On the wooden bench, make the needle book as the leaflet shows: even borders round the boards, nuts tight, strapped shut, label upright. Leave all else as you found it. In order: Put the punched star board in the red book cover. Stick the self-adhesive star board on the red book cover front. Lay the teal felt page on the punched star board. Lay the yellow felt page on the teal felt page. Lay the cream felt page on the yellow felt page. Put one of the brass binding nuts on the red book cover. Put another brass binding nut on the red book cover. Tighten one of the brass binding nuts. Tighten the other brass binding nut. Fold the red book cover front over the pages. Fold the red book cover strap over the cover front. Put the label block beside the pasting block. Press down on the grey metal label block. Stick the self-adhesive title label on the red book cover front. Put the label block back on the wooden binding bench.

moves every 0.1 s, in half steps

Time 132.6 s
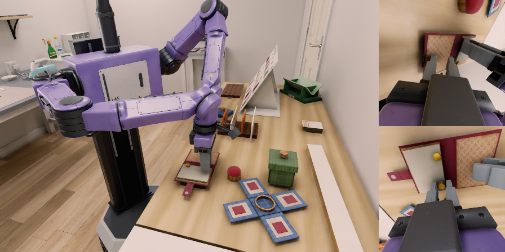C529 R508615400500600501516499599021e425560385 L506615420482577439478436426025e525508505

R501508498501360498500
R501506498501368498500e498536504
R503504499500406500500
R503504499500450500500
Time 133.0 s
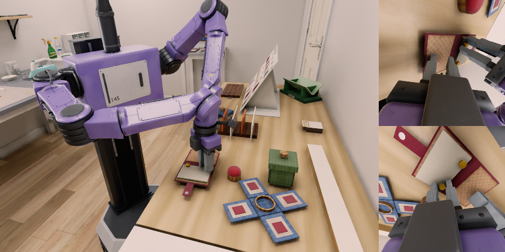C529 R508616399500600501449499586021e425565386 L506615420482577439477436426025e525507505

R500502500
R500502500
hold
hold
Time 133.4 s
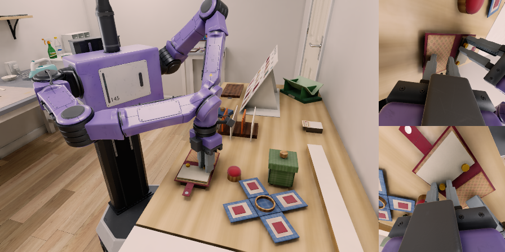C529 R508616400500600501438499578021e425566386 L506615420482577439477436426025e525507505

R501500498500516500479
R501500498500536500500
R499500497500574500500
R499500497499606502500e502474496
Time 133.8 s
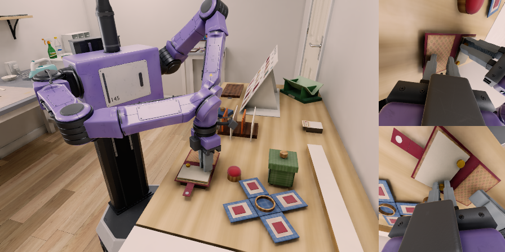C529 R508616400500600501461499592013e425564386 L506615420482577439477436426025e525507505

R499500497499628502500
R501500498499638502500e503474499
R501500498499640502500
R501500498499640502500
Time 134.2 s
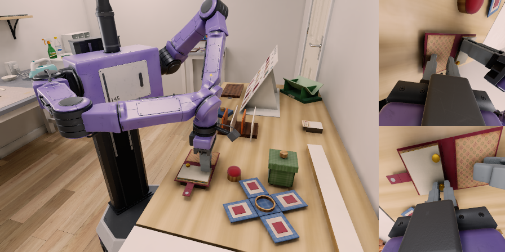C529 R507616399500600501539499592013e425559385 L506615420482577439477436426025e525508505

R501500498499640502500e504468502
R500500500499640502500
R500502500499640502500
R500500500500640500500e503462504
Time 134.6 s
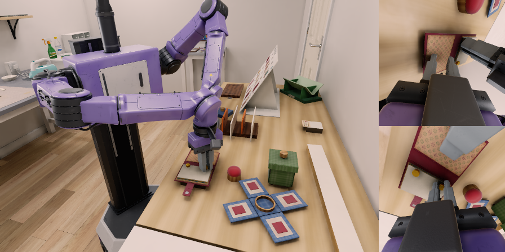C529 R507616399500600500590500543013e425553386 L506615420482577439477436426025e525508505

R500500500502640501500
R500500500502642501500e505466507
R501500498501642503500
R503500499501640503500e507466513
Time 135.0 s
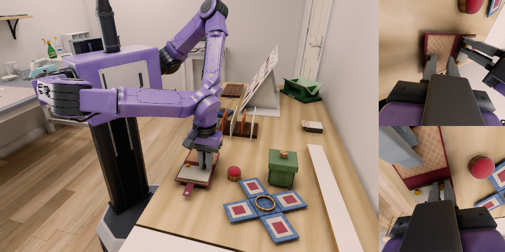C529 R507616399500600501588500452013e426547387 L506615420482577439477436426025e525508505

R503500499499640502500
R503500499499640502500e506466515
R501500498499640502500
R501500498501640503500e508466518
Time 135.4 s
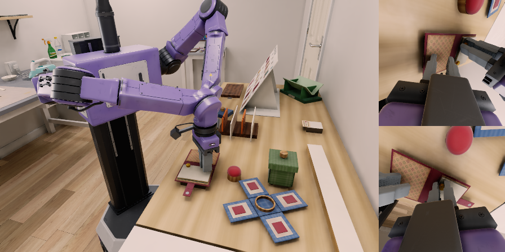C529 R507616399500600500524500403013e427541389 L506615420482577439478436426025e524507505

R501500498499640502500
R501500498499640502500e509466521
R501500498499640502500
R501500498500642500500
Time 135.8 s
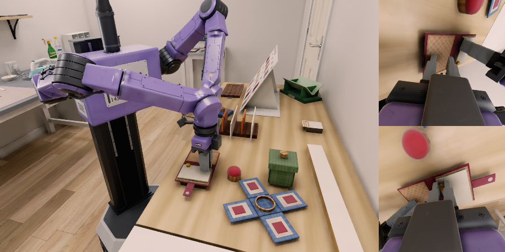C529 R507616400500600501444501417013e429534393 L506615420482577439478436426025e524507505

R501500498499642502500e511466529
R501500498499640502500
R501500498499640502500
R501500498499640502500e513470535
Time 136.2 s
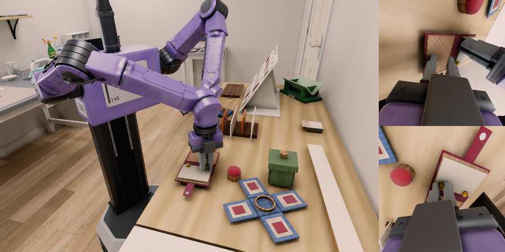C529 R507616400500600501403500476013e431528398 L506615420482577439478436426025e524507505

R501500498499640502500
R499500497499640502500
R499500497499640502500e516474541
R499500497499632502500
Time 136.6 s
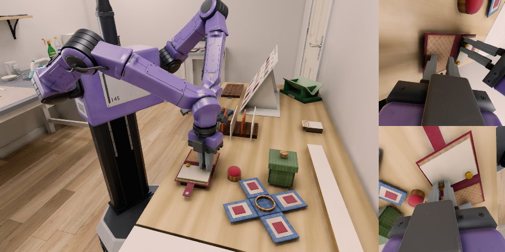C529 R508616400500600502417499555013e433523405 L506615420482577439477436426025e525508505

R499500497499594502500
R501502498499550502500
hold
hold
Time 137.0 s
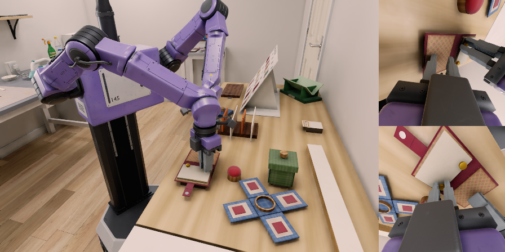C529 R507616400500600501447499585013e434522409 L506615420482577439477436426025e525508505

R501500498
hold
R501500498500492500510
R501500498500476500508
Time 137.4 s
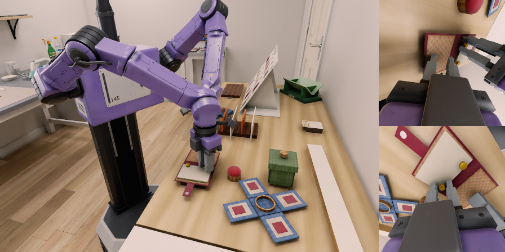C529 R508616399500600501445499583023e434522409 L506615420482577439477436426025e525507505

R500500500500446500500
R500500500500410500500e488516468
R500500500500380500500
R501500498500366500500
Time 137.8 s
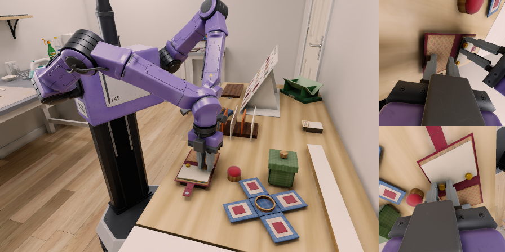C529 R507616399500600501410499543021e433524405 L506615420482577439477436426025e525507505

R501502498500362500500e485530460
R500502500501360498500
R501500498501360498500
R501500498501360498500e485532465
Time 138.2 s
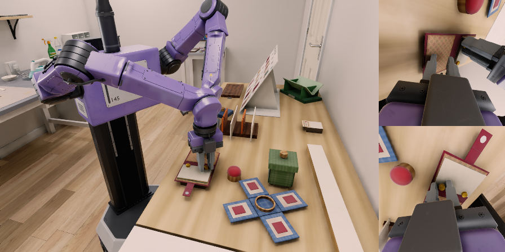C529 R507616399500600501404500472021e430528398 L506615420482577439477436426025e525508505

R502500501500360500500
R502502501500360500500e490540469
R501502498500360500500
R501502498501360498500e490542472
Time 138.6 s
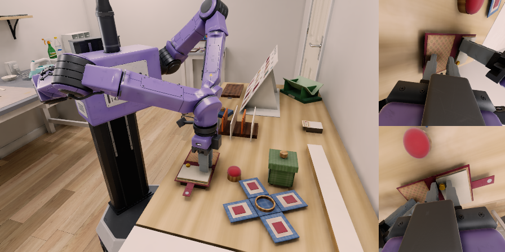C529 R507616399500600501466500406021e428535393 L506615420482577439477436426025e525507505

R501500498501360498500
R501500498501360498500e492542477
R502500501500360500500
R501502498500360500500
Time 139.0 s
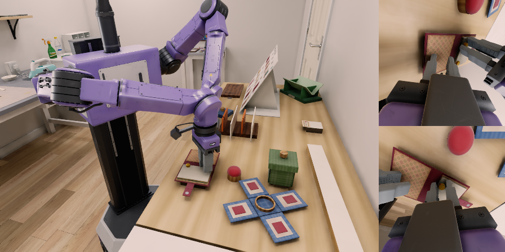C529 R507616399500600501546501411021e427541389 L506615420482577439477436426025e525507505

R503502499500360500500e495538488
R501502498501360498500
R500502500501360498500e493540487
R500500500501360498500
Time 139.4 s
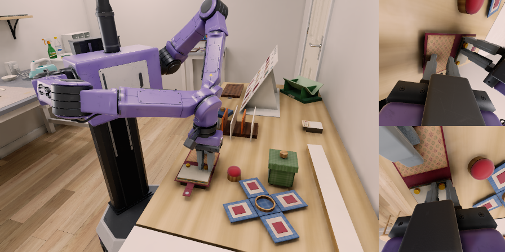C529 R507616399500600501594501465021e426547387 L506615420482577439477436426025e525508505

R502502501499360497500e498538492
R503502499499360497500
R501502498500360500500e494540494
R501500498500360500500
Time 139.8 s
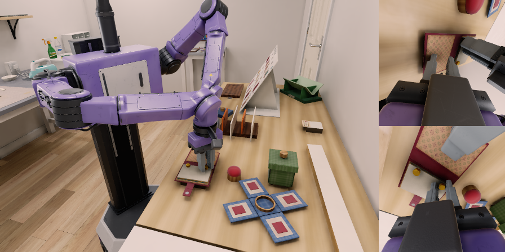C529 R507616399500600501584500554021e425554386 L506615420482577439478436426025e525507505

R501500498500360500500e498536499
R500502500501360498500
R500502500501360498500e500536500
R500502500501360498500
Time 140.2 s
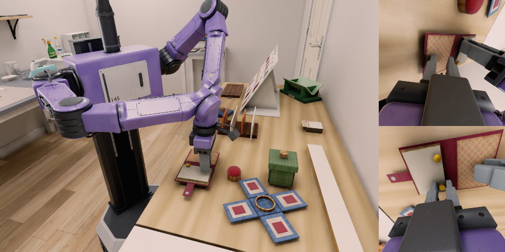C529 R507616399500600501516499599021e425559385 L506615420482577439478436426025e525508505

R503502499500360500500e502536505
R503502499500360500500
R503500499500384500500
R501500498501428498500
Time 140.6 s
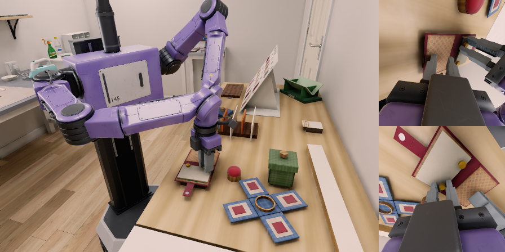C529 R508616399500600501449499586021e425565386 L506615420482577439477436426025e525508505

hold
hold
hold
hold
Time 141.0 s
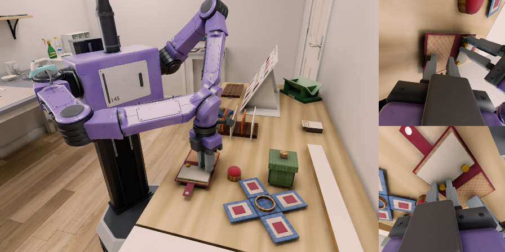C529 R507616399500600501438499578021e425565386 L506615420482577439477436426025e525508505

R500500500499516502479e504500502
R500500500499536502500
R501502498499572502500e498490499
R501502498500602500500
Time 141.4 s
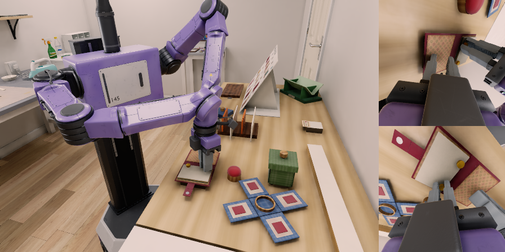C529 R507616399500600501460499592013e425565386 L506615420482577439478436426025e525508505

R501502498500622500500e502474496
R501500498499630502500
R501500498499634502500e503472499
R501500498499634502500
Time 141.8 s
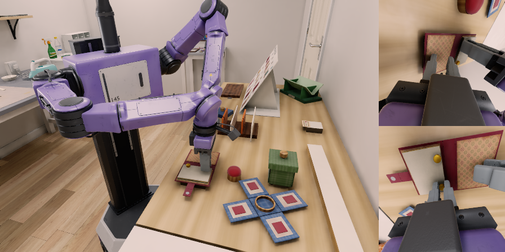C529 R507616400500600501535499594013e425560385 L506615420482577439478436426025e525508505

R501500498499634502500
R501500498499634502500e504470502
R501500498499634502500
R501502498499634502500
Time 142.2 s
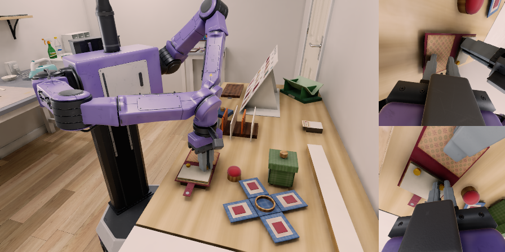C529 R507616400500600501591499540013e425554385 L506615420482577439478436426025e524507505

R501500498499634502500e502466505
R501500498499634502500
R499500497499634502500
R499500497499634502500e504464509
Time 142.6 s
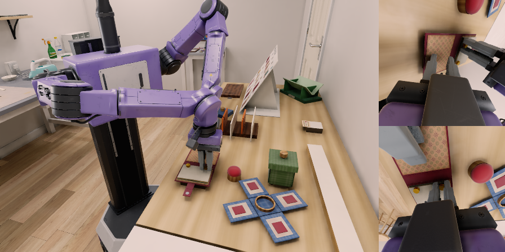C529 R508616400501600501593500463013e425548386 L506615420482577439477436426025e525508505

R499500497501634503500
R499502497501634503500e508472511
R499502497501634503500
R501502498499634502500
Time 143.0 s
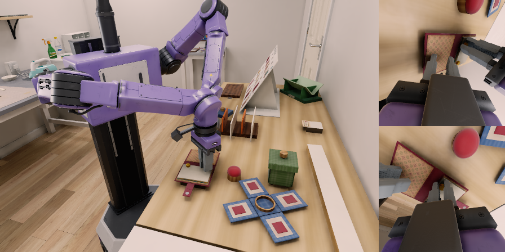C529 R508616399500600501539501408013e426542388 L506615420482577439477436426025e525508505

R500502500499634502500e508464518
R500502500499634502500
R500500500501634503500
R500500500501632503500e510466524
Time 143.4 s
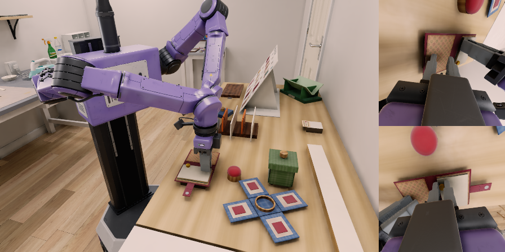C529 R508616399500600501461500408013e428536392 L506615420482577439477436426025e525508505

R500500500501632503500
R500500500499634502500e509470525
R500500500499634502500
R500500500499634502500
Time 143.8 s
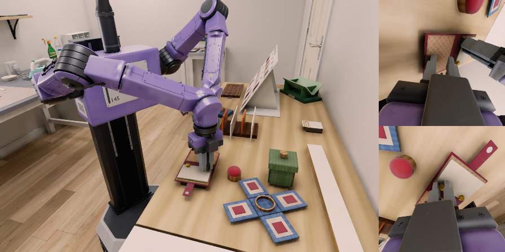C529 R507616399500600501407500463013e430530396 L506615420482577439477436426025e525508505

R500500500500634500500e512468532
R500500500499634502500
R500500500499634502500
R501500498499634502500e514476537
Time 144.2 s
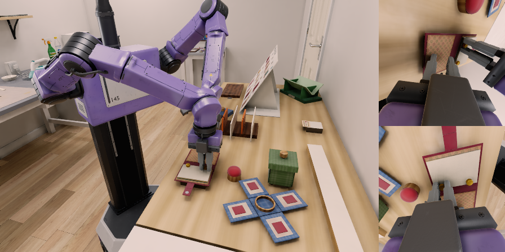C529 R507616399500600501409499540013e432525403 L506615420482577439477436426025e525508505

R501500498499632502500
R501500498499626502500
R501500498500590500500
hold
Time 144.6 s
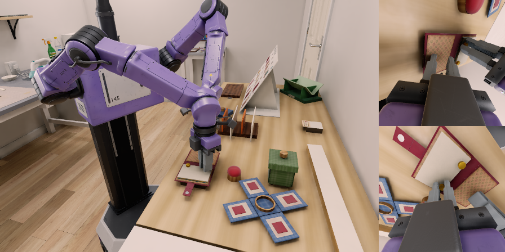C529 R507616399500600501452499588013e434521409 L506615420482577439477436426025e525507505

hold
hold
hold
R503500499500484500510
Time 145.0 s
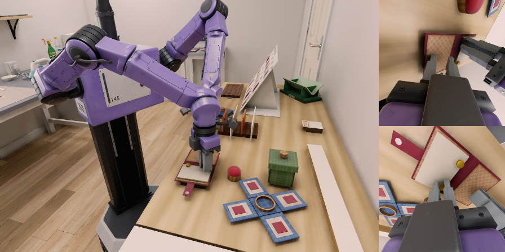C529 R507616399500600501455499589014e435521409 L506615420482577439477436426025e525507505

R503500499500464500508e494508485
R503500499500430500500
R501500498500398500500
R500500500500376500500e485522460
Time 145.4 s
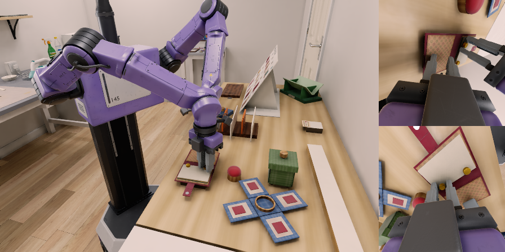C529 R508616399500600501421499562021e433523406 L506615420482577439477436426025e525508505

R500500500501368498500
R500502500501368498500
R501502498501368498500e486530463
R501502498500368500500
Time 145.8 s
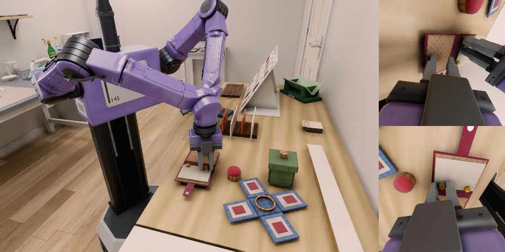C529 R507616400500600501401500488021e431527400 L506615420482577439477436426025e525507505

R501502498500366500500e487534465
R501502498500366500500
R501500498501366498500e488536468
R501500498501366498500
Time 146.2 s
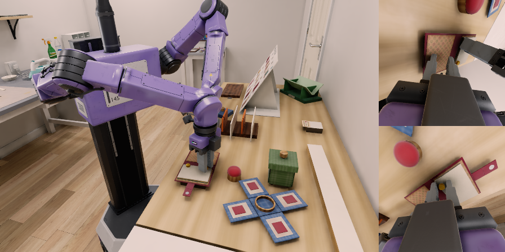C529 R507616399500600501439501421021e429533394 L506615420482577439477436426025e525507505

R501500498501366498500e489538474
R502502501500368500500
R500502500500368500500e493538480
R500502500500366500500
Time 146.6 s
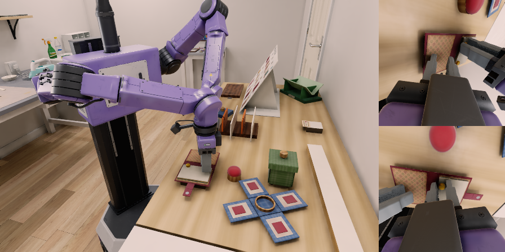C529 R507616400499600501514501401021e427539390 L506615420482577439477436426025e525507505

R501502498501366498500
R501500498501366498500e493536484
R503502499501366498500
R503502499501366498500e493540487
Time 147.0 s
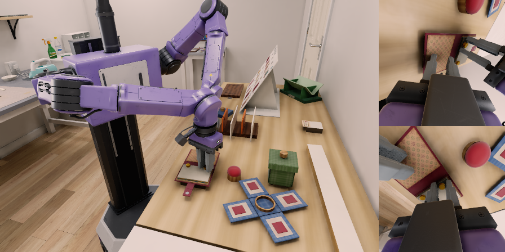C529 R507616399500600501581501441021e426545387 L506615420482577439477436426025e525508505

R503502499499368497500
R500500500498368499500e496538491
R500500500498366499500
R500502500500366500500
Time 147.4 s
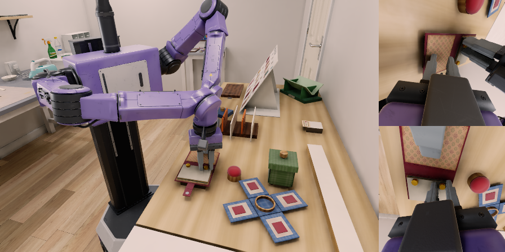C529 R507616399500600500599500516021e425551386 L506615420482577439477436426025e525508505

R501502498501366498500e498536495
R501502498501366498500
R501502498500366500500e498534499
R501500498500366500500
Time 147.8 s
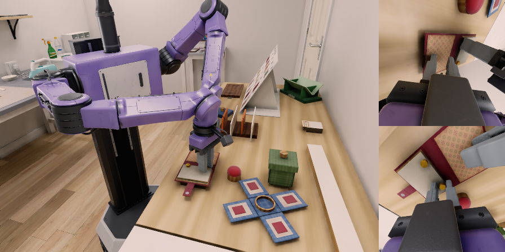C529 R507616399500600501566499575021e425557385 L506615420482577439477436426025e525508505

R502500501500368500500e499534502
R502500501501368498500
R500502500501366498500e499536502
R501502498501366498500
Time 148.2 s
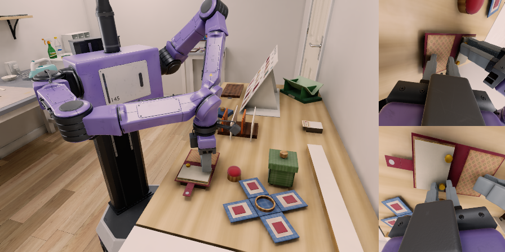C529 R507616399500600501483499598021e425562385 L506615420482577439477436426025e525508505

R501502498500374500500e503530506
R501502498500410500500
hold
hold
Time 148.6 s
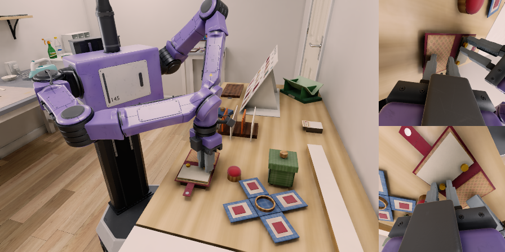C529 R507616399500600501438499579021e425566386 L506615420482577439478436426025e525507505

R500502500500496500500
hold
hold
R503500499500516500479
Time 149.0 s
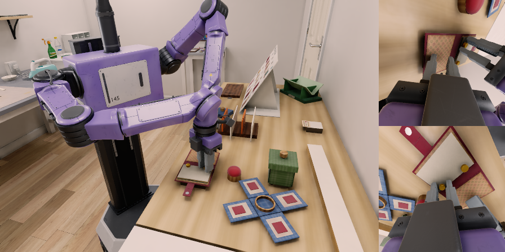C529 R507616399500600501438499578021e425566386 L506615420482577439478436426025e525507505

R503500499500536500500
R503500499500574500500e499486497
R501500498500606500500
R501500498499630502500e497474496
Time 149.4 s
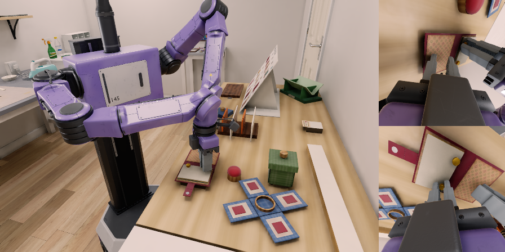C529 R507616399500600501478499598013e425564386 L506615420482577439478436426025e524507505

R501500498499638502500
R501500498499640502500e503466499
R501500498499640502500
R501500498499640502500e502468501
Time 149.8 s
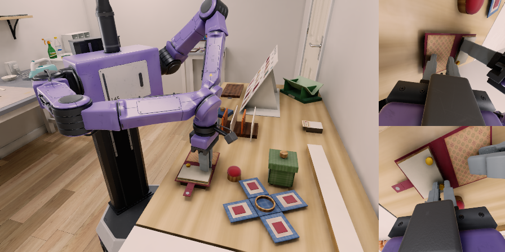C529 R507616400500600501557499582013e425558385 L506615420482577439478436426025e525508505

R501500498499640502500
R501500498499640502500e501468503
R501500498499640502500
R499500497499642502500e506466506
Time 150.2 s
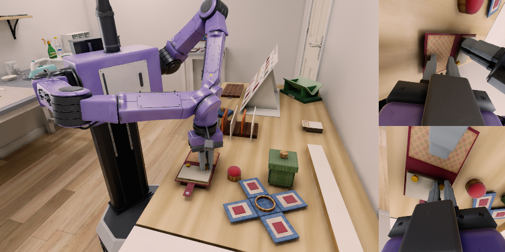C529 R508616400500600501597500523013e425552386 L506615420482577439478436426025e525507505

R499500497499642502500
R499500497499640502500e502464508
R499500497499640502500
R499500497499640502500e507464513
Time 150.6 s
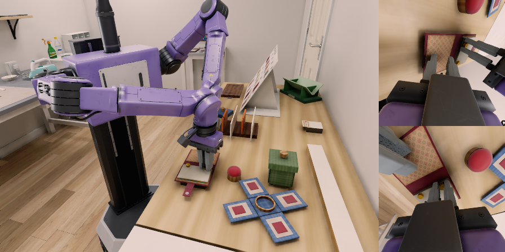C529 R507616400500600501582500443013e426546387 L506615420482577439477436426025e525508505

R501500498499640502500
R501502498501640503500e507468516
R501500498501640503500
R501500498499642502500e506464519
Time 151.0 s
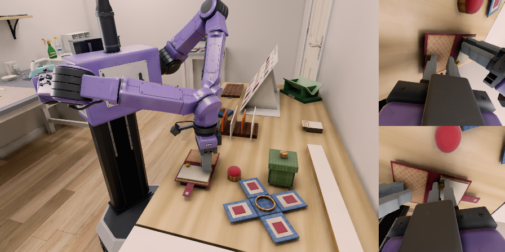C529 R508616399500600501503501400013e427540390 L506615420482577439477436426025e525508505

R500500500499642502500
R500500500499640502500
R500500500499640502500e509464525
R500500500499640502500
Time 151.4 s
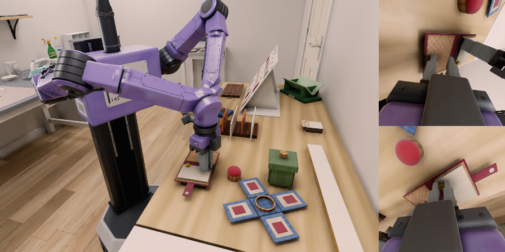C529 R507616399500600500428500431013e429533394 L506615420482577439477436426025e525508505

R500500500500640500500
R500500500500640500500e512466532
R500500500500640500500
R500500500499640502500
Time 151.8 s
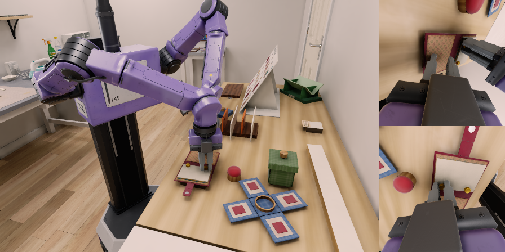C529 R507616399500600501400500507013e431527399 L506615420482577439477436426025e525508505

R502500501501640503500e514474537
R502500501499640502500
R503500499500632500500
R501500498500594500500
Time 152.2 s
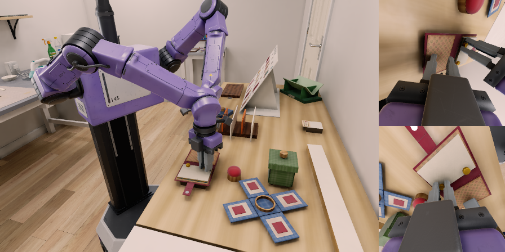C529 R507616400500600501435499576013e433523406 L506615420482577439478436426025e525507505

R501500498500550500500
hold
hold
hold
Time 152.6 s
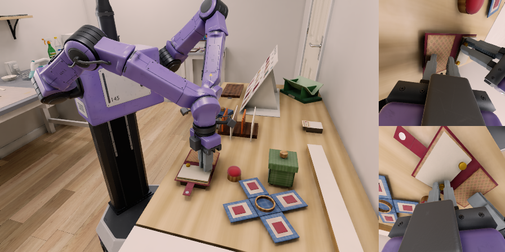C529 R507616400500600501446499584013e434521408 L506615420482577439478436426025e524507505

R501500498500484500510e498508487
R501500498500464500508
R501500498500426500500
R501500498500394500500
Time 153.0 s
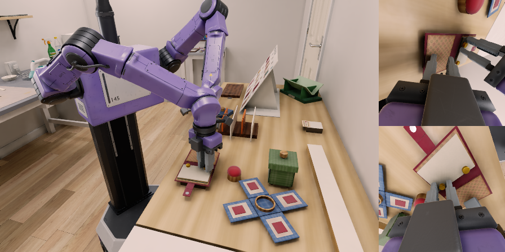C529 R507616399500600501431499573021e433522406 L506615420482577439478436426025e525507505

R503500499500372500500e487526461
R502502501500362500500
R501502498500360500500
R501502498500360500500e486534463
